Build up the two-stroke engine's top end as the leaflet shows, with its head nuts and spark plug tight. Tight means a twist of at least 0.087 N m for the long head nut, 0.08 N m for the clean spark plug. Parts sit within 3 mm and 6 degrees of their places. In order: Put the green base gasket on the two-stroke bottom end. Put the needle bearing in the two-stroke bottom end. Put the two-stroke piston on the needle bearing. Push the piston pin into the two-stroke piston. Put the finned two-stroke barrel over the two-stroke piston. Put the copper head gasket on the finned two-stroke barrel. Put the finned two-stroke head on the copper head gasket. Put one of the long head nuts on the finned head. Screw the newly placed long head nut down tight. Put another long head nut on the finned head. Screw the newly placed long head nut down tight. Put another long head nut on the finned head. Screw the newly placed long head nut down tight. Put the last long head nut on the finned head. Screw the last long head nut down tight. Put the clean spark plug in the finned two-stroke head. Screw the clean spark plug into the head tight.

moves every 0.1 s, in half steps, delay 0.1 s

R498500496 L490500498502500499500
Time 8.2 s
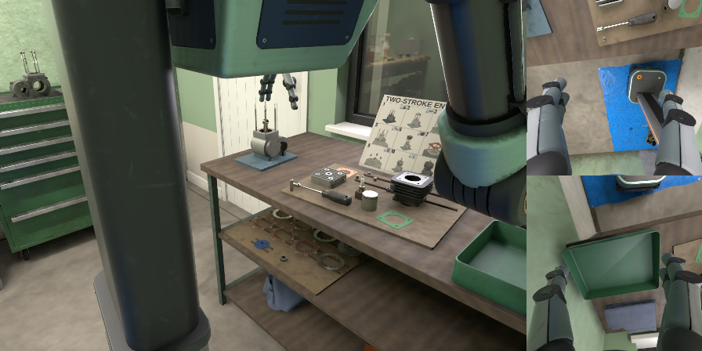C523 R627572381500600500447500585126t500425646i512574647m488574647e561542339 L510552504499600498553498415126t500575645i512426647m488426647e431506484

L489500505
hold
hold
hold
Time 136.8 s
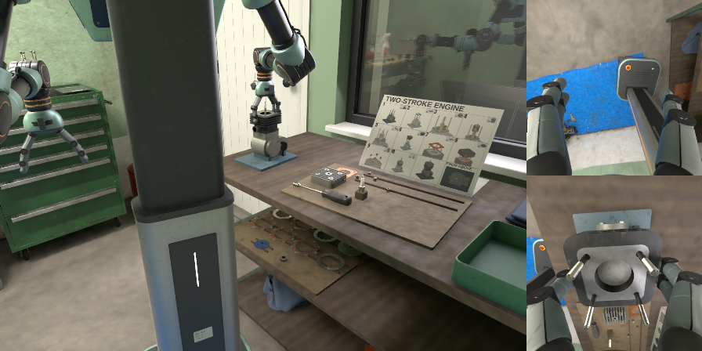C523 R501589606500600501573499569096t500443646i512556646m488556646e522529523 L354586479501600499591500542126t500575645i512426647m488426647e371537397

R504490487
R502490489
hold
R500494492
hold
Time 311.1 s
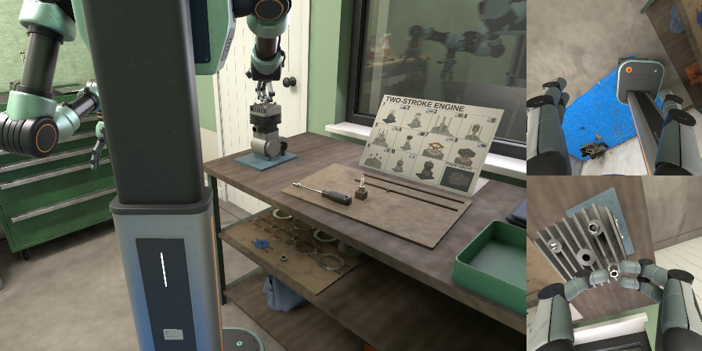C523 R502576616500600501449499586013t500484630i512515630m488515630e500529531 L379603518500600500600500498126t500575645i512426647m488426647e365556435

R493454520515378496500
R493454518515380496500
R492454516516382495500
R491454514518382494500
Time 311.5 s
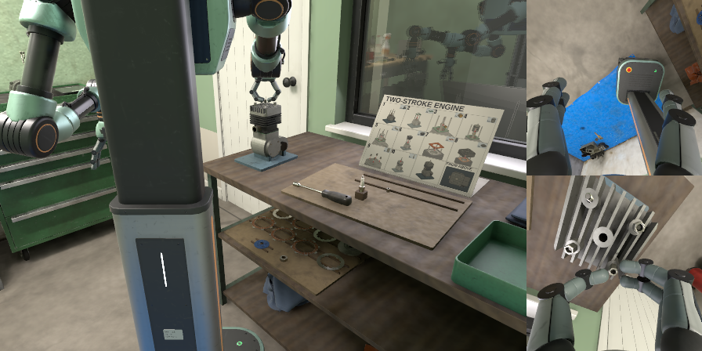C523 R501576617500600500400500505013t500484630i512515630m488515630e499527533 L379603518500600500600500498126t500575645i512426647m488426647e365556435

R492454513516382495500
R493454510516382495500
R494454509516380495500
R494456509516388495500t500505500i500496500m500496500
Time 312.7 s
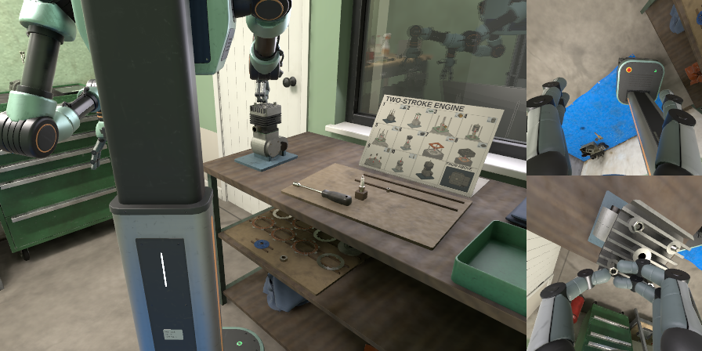C523 R499576616500600500472500404003t500488629i512511630m488505630e498529532 L379603518500600500600500498126t500575645i512426647m488426647e365556435

R498458514516506501500t500510494m500496497
R498456514516546501500t500510494i500489495m500497499
R501456517515592504500t500510494i500488495
R501456517515616504500t500511493i500487494m500497499
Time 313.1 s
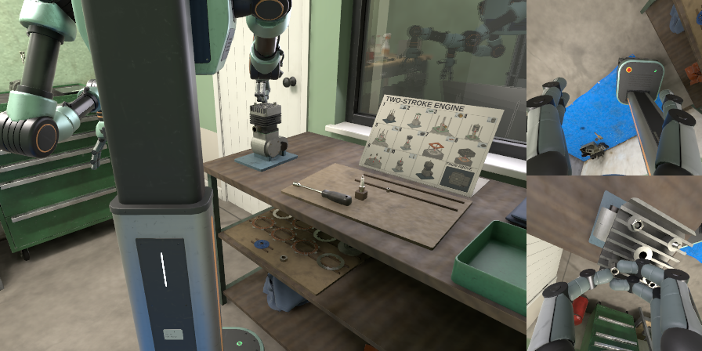C523 R499576617500600501452501413000t500490629i512511631m488501627e498528532 L379603518500600500600500498126t500575645i512426647m488426647e365556435

R502454516515618504500t500513491i500486492m500496498
R504454515515620504500t500514490i500485491m500495497
R504454515516620505500t500516488i500483490m500494496
R502454513516620505500t500517486i500482488m500493495
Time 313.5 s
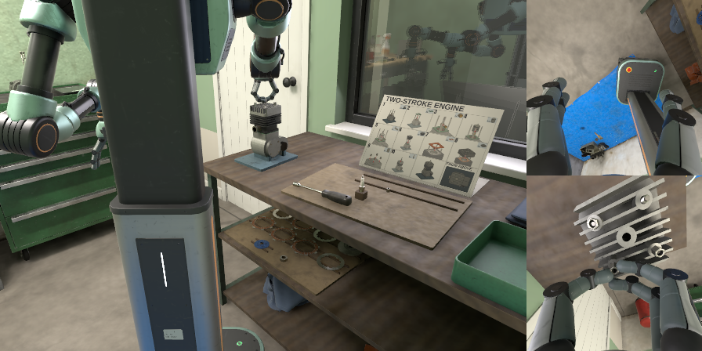C523 R501576618500600500402500480000t500490630i512511631m488499626e499527532 L379603518500600500600500498126t500575645i512426647m488426647e365556435

R501454512516620505500i500482489
R501456512516618505500t500519486i500480488m500493495
R500456510515618504500
R499456508515620504500
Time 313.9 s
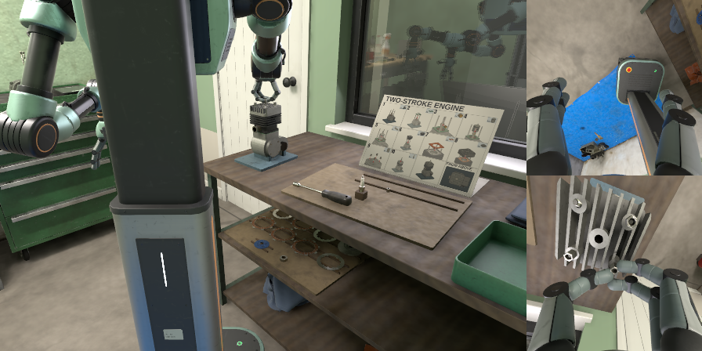C523 R502576617500600500422500562000t500490629i512511631m488499626e500528532 L379603518500600500600500498126t500575645i512426647m488426647e365556435

R497458510515620504500
R496460508515618504500
R496462508515620504500
R493462508515622504500
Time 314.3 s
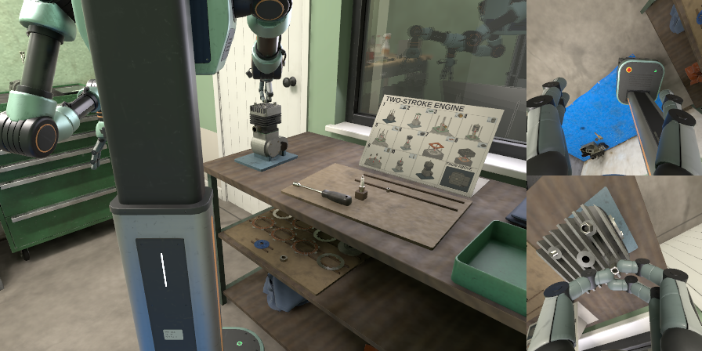C523 R503576616500600500496500600000t500491630i512511631m488499627e500529531 L379603518500600500600500498126t500575645i512426647m488426647e365556435

R493464508515622504500
R492464509515620504500
R493466510512618503500
R491466512512620503500
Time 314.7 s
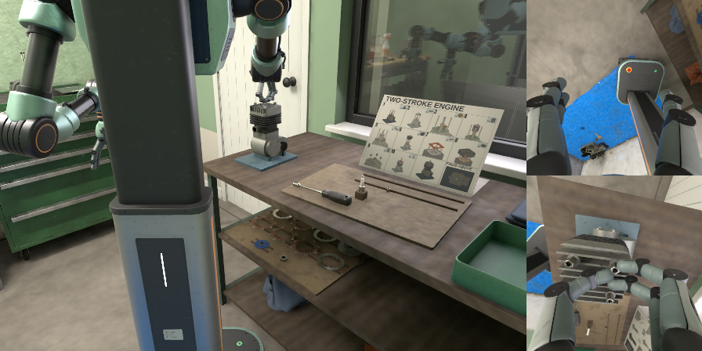C523 R502576614500600500575500566000t500491630i512511631m488499627e500531530 L379603518500600500600500498126t500575645i512426647m488426647e365557435

R491466512514618502500
R492466513514616502500
R492466513514616505500
R494466515514616505500
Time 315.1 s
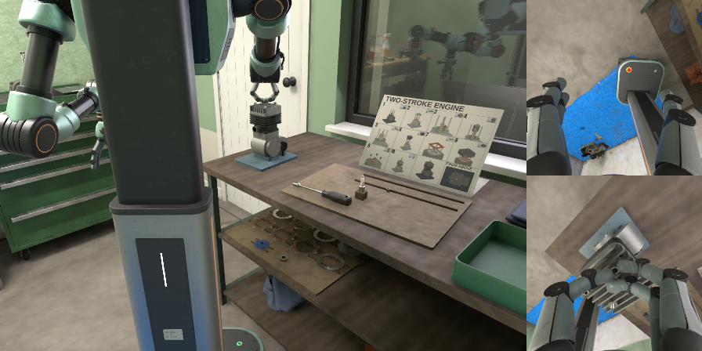C523 R500576614500600500600500498000t500491630i512511631m488499627e499531530 L379603518500600500600500498126t500575645i512426647m488426647e365557435

R495466516512620503500
R495464516512620503500
R498464517514614502500t500515490i500483490m500494496
R498464514514580502500t500506497i500493497m500498499
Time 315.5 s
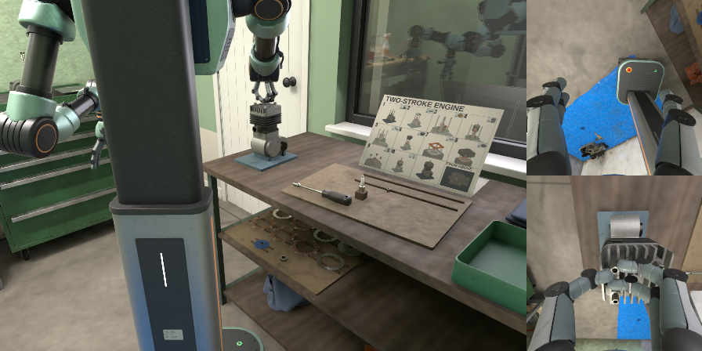C523 R499576615500600501555501416000t500491630i512511631m488499627e498530531 L379603518500600500600500498126t500575645i512426647m488426647e365557435

R500464513514540502500t500499500i500501500m500501500
R500464513513514500500t500498500i500502500m500502500
Rt500497500i500504500m500503500
R498462511514500499500t500496500i500504500m500504500
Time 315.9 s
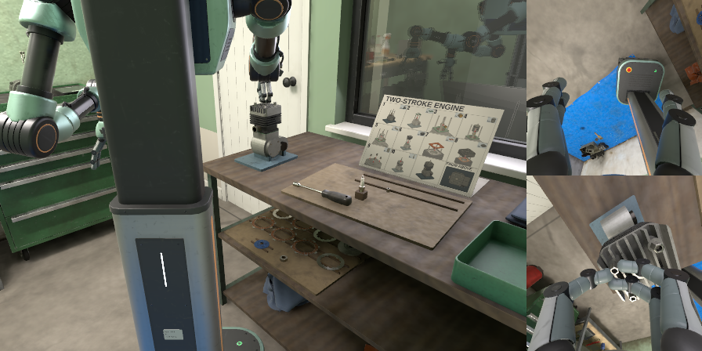C523 R499576616500600500529500404000t500489630i512513632m488500627e498530531 L379603518500600500600500498126t500575645i512426647m488426647e365557435

Rt500494499i500504499m500511501
Rt500496499i500501499m500511502
Rt500499500i500499500m500510503
R497462512514494499500i500498500
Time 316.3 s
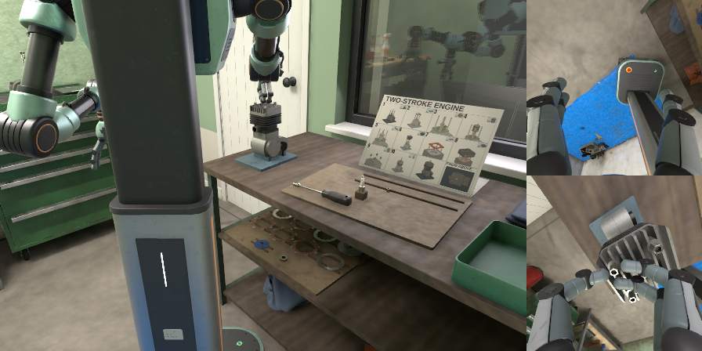C523 R499576615500600500529500404013t500484629i512516631m488510628e498530531 L379603518500600500600500498126t500575645i512426647m488426647e365556435

R497462510514456499500t500501500
R500464507513412498500
R502464506512388496500
R502464506512386496500
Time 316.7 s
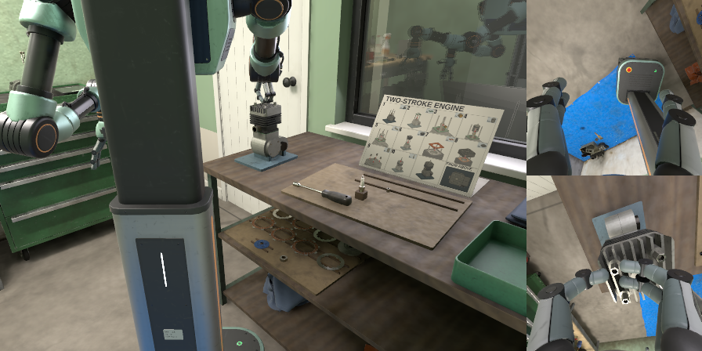C523 R500576615500600501565501424013t500484630i512514631m488514630e498531530 L379603518500600500600500498126t500575645i512426647m488426647e365556435

R503464508512384496500
R504464509514386495500
R504464509514388495500
R503464510512384496500
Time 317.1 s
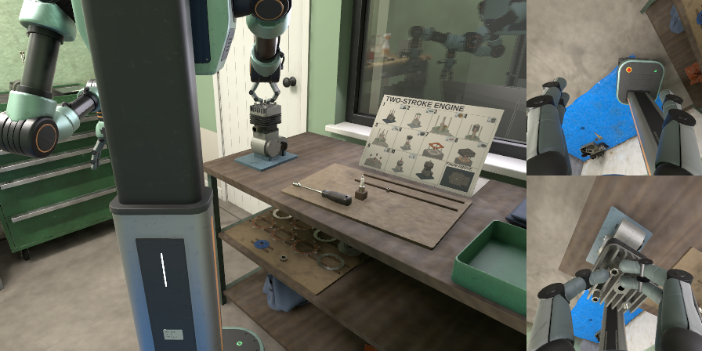C523 R501576615500600501600500497013t500485630i512514631m488514630e499531530 L379603518500600500600500498126t500575645i512426647m488426647e365556435

R504464512512382496500
R504462515513384498500
R502462516515380496500
R501460517514378495500
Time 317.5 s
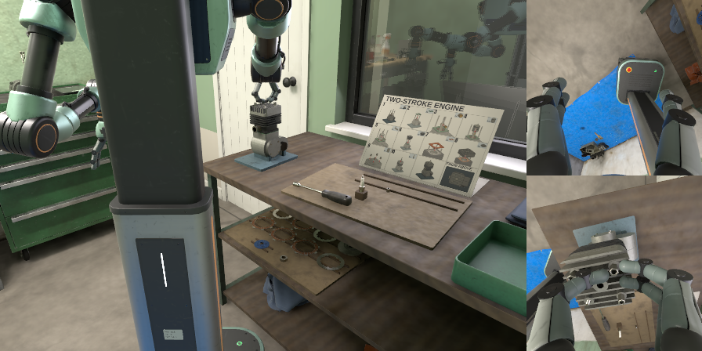C523 R502576615500600500568500574013t500485630i512514631m488514630e500530530 L379603518500600500600500498126t500575645i512426647m488426647e365556435

R499460518514380495500
R497458520514380495500
R497458520516382495500
R496454521516380495500
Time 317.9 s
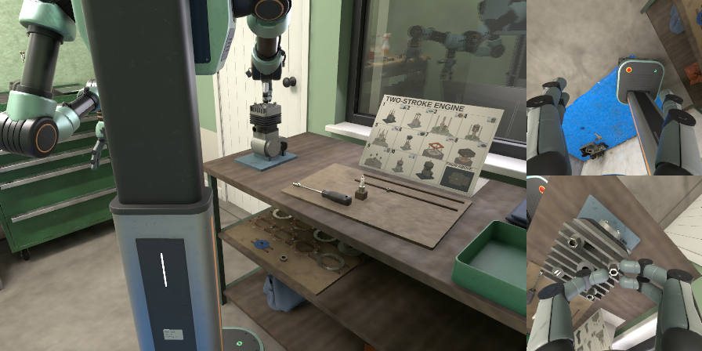C523 R502576616500600500488500599013t500485630i512514631m488514630e500529532 L379603518500600500600500498126t500575645i512426647m488426647e365556435

R495454519516378495500
R495454519516380495500
R492454519516380495500
R492452519516378495500
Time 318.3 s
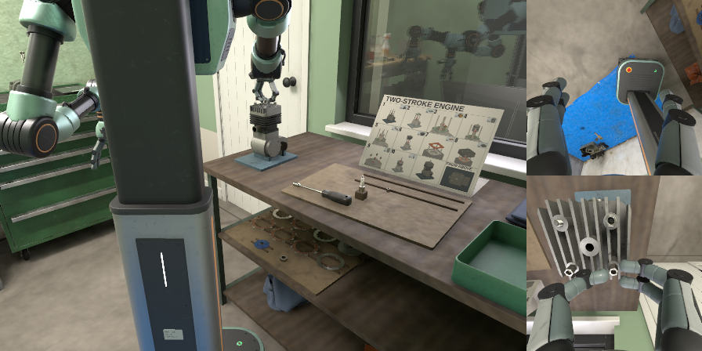C523 R502576617500600500416500554013t500485630i512514631m488514630e500528532 L379603518500600500600500498126t500575645i512426647m488426647e365556435

R492452516516380495500
R494452515516380495500
R492454513518380494500
R491454512518380494500
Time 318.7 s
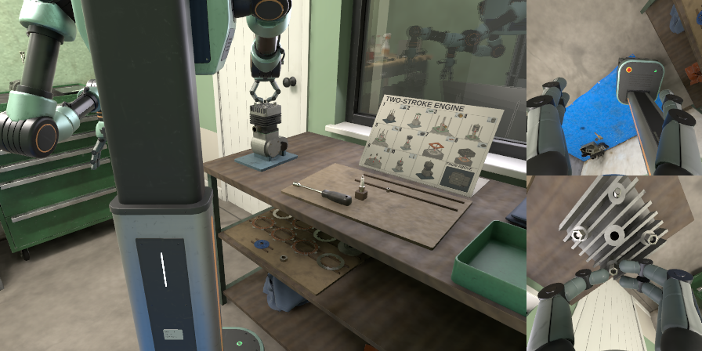C523 R500576617500600500405500470013t500485630i512514631m488514630e499528532 L379603518500600500600500498126t500575645i512426647m488426647e365556435

R493456510516382495500
R494458509514382495500t500501500i500499500
R497458510514406495500t500505500i500495500m500496501
R497458510516448498500i500495500
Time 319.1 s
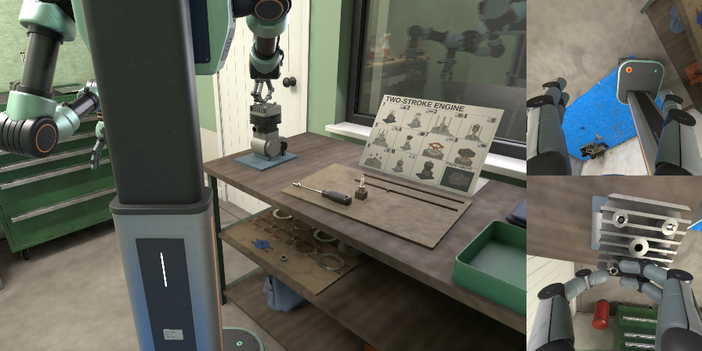C523 R499576617500600500460500409012t500485630i512514631m488514630e498528532 L379603518500600500600500498126t500575645i512426647m488426647e365556435

R498458511517480499500t500505500i500495500m500495500
Rt500499500i500500499m500495500
Ri500500499m500495500
Rt500500499i500498499m500500499
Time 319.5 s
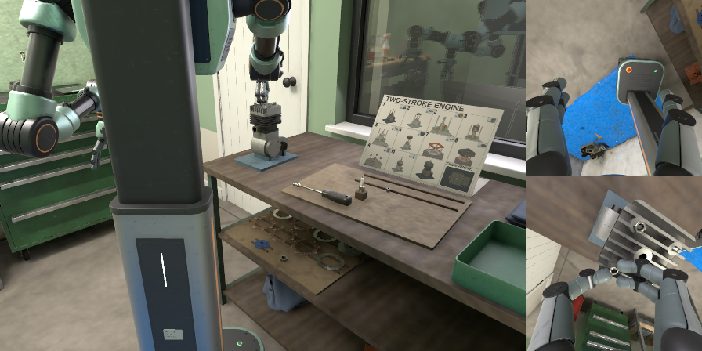C523 R499576616500600501474501403005t500488630i512511631m488508631e498529531 L379603518500600500600500498126t500575645i512426647m488426647e365556435

Rt500508495i500492496m500495496
Rt500515491i500487493m500491493
hold
R498462511t500509494i500489494m500497499
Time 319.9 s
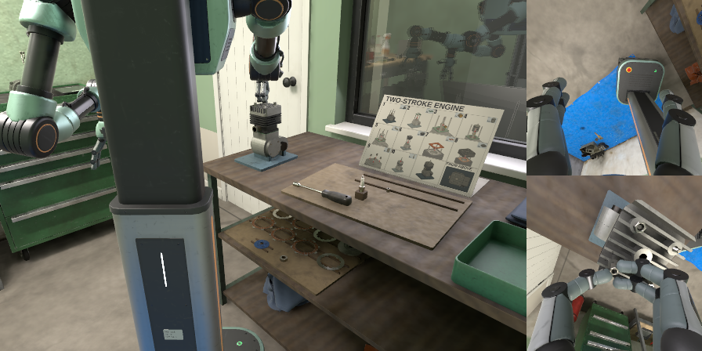C523 R499576617500600501474501404000t500490629i512512631m488501626e498529531 L379603518500600500600500498126t500575645i512426647m488426647e365556435

Rt500507495m500501502
Ri500489494
Rt500509493i500488493m500499499
Rt500508495i500489494m500501500
R498462511513510500500t500510493i500487493m500498499
R500462513514552502500t500512491i500485491m500497498
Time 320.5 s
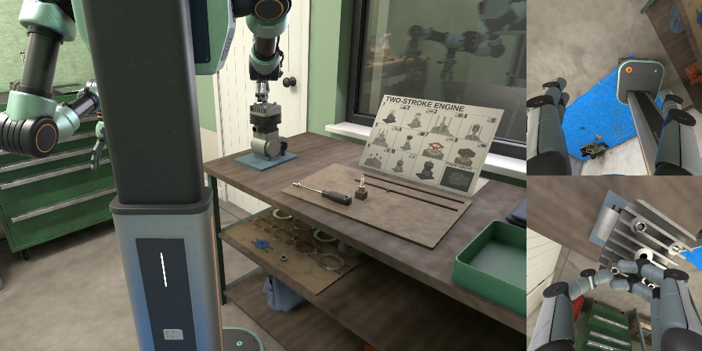C523 R499576617500600501473501404000t500490629i512512631m488501627e498529531 L379603518500600500600500498126t500575645i512426647m488426647e365556435

R499460516515596504500t500514490i500484490m500495497
R502458516514616505500t500515488i500482489m500495496
R502458516514620505500t500517487i500481488m500494496
R502458516514622505500
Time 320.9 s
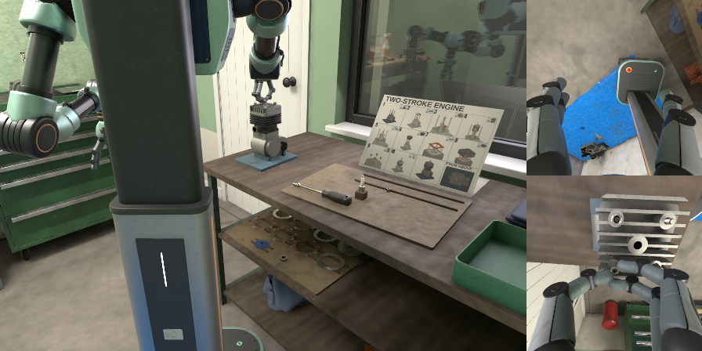C523 R500576617500600501419500441000t500490629i512512631m488499626e499528532 L379603518500600500600500498126t500575645i512426647m488426647e365556435

R502456513516622505500t500518487i500479488m500493496
R502456513516622505500
R501458512516620505500
R500458510515620504500
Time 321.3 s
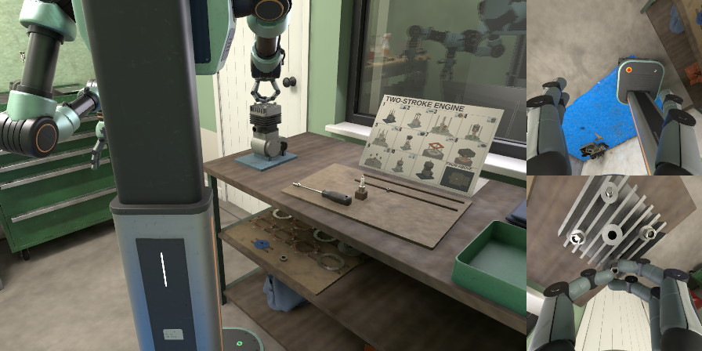C523 R502576618500600500403500525000t500491629i512512632m488498626e500528532 L379603518500600500600500498126t500575645i512426647m488426647e365556435

R500460510515618504500
R497460510515620504500
R496462508515620504500
R496462508515618504500t500518487i500478487
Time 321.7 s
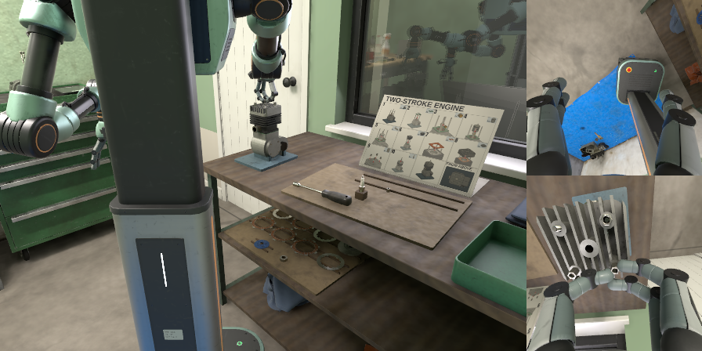C523 R502576616500600500457500590000t500491629i512512632m488498626e500529532 L379603518500600500600500498126t500575645i512426647m488426647e365556435

R495464506515620504500
R493466508515622504500
R493466508514620505500
R492468509514620505500
